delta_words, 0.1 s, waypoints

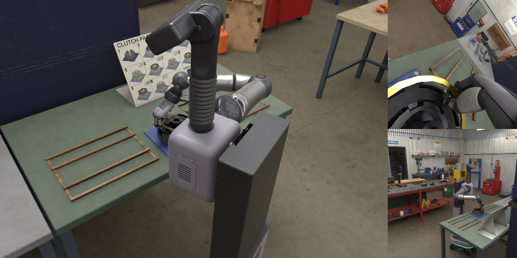R -100 853 1077, 0 100 0, -79 0 -61, 0, tips 13 36 104, 20 45 105, 5 43 105, -8 34 50. Base. Camera 928, 1 62 78, 100 -2 0

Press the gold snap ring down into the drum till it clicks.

R down 3 near 1 tipaway 0 open 1t500501499i500499500m500499500 B500500500
